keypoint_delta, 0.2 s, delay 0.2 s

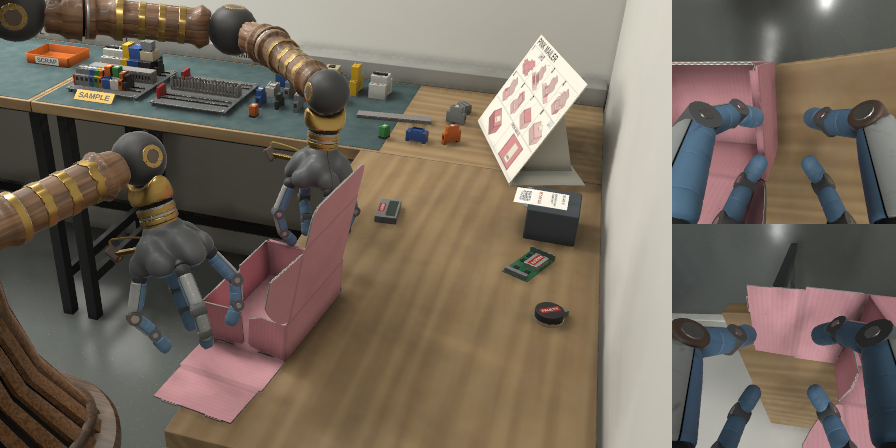R -201 755 1004, 29 92 -25, 88 -16 45, 90, tips 0 -55 179, 54 0 178, 0 55 179, -55 0 179. L -24 762 1318, -7 99 -15, -34 11 93, 65, tips 0 43 179, 44 0 179, 1 -42 179, -44 1 179. Base. Camera 1707, 1 49 87, 100 -2 0

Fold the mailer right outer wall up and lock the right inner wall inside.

R552470490520505512513488497t500501500i500500500m500500500r500500500 L498513498503499509506501501t500500500i502500503m500497501r500500500 B500500500
